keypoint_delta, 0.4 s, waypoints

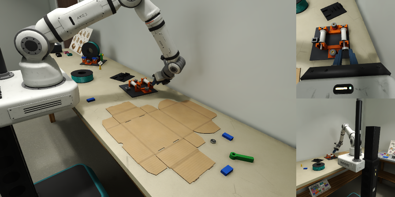R 66 412 997, -39 70 60, 84 0 54, 21. Base. Camera 1294, 2 46 89, 100 -5 0

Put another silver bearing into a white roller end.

R499502500517501512482501490
